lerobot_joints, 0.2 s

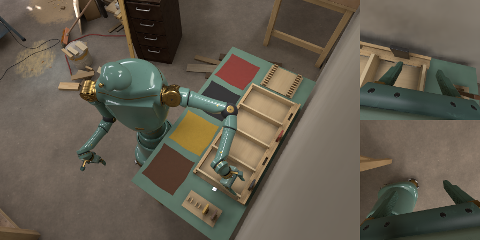R joints 3 -3 18 105 135 125 117, 342 -329 722, 0 0 -100, 0 -100 0, 110. L joints 42 82 -49 97 66 -83 111, 456 627 943, 30 55 -78, 88 -47 1, 82. Torso joints 340. Base. Camera 792 481 2396, -44 -14 -89, -12 99 -9
{"right_j1.pos": 2.8, "right_j2.pos": -2.6, "right_j3.pos": 18.5, "right_j4.pos": 105.1, "right_j5.pos": 134.7, "right_j6.pos": 125.3, "right_j7.pos": 117.1, "right_grip.pos": 100, "left_j1.pos": 41.5, "left_j2.pos": 82.1, "left_j3.pos": -49.3, "left_j4.pos": 96.6, "left_j5.pos": 65.8, "left_j6.pos": -83.0, "left_j7.pos": 111.0, "left_grip.pos": 75, "t1.pos": 339.8, "forward.pos": 0.0, "left.pos": 0.0, "turn_left.pos": 0.0}

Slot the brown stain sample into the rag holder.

{"right_j1.pos": 2.8, "right_j2.pos": -2.6, "right_j3.pos": 18.5, "right_j4.pos": 105.1, "right_j5.pos": 134.7, "right_j6.pos": 125.3, "right_j7.pos": 117.1, "right_grip.pos": 100, "left_j1.pos": 48.1, "left_j2.pos": 75.0, "left_j3.pos": -52.0, "left_j4.pos": 96.6, "left_j5.pos": 66.2, "left_j6.pos": -92.5, "left_j7.pos": 115.6, "left_grip.pos": 75, "t1.pos": 339.8, "forward.pos": 0.0, "left.pos": 0.0, "turn_left.pos": 0.0}
